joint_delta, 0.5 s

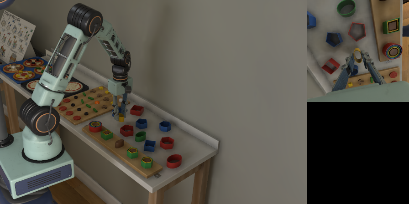R joints -3 28 23 112 -15 43 116, 447 171 54, 0 1 -100, -99 -15 0, 27. Torso joints 366. Base. Camera -331 -1152 968, 52 71 -48, 82 -57 5

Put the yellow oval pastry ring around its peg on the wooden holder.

R594432564543515529276494 B500500500
